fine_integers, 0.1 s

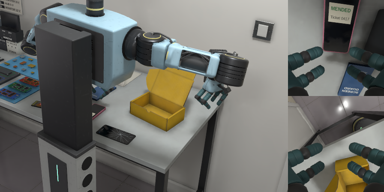R 386 -346 162, 0 0 -100, -94 34 0, 39, tips 19 -28 112, 19 27 112, -19 27 112, -19 -28 112. L 249 165 69, -2 0 -100, -26 97 1, 38, tips 19 27 112, 19 -27 112, -19 -27 112, -19 27 112. Base. Camera -907 -917 986, 71 50 -50, 60 -80 5
38555,-34621,16156,18057,-25681,-29,3870,1857,-2765,11191,1857,2725,11231,-1857,2748,11193,-1857,-2795,11237,24910,16540,6914,4031,-30960,-41,3849,1862,2730,11183,1857,-2739,11195,-1857,-2739,11167,-1857,2697,11162,0,0,0

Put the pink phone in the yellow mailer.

37716,-34634,16502,18101,-25760,56,3891,1857,-2767,11185,1857,2748,11173,-1857,2755,11202,-1857,-2739,11167,24135,16530,7130,4037,-31047,-24,3866,1862,2745,11189,1857,-2766,11204,-1857,-2790,11190,-1857,2703,11184,-3846,909,-661
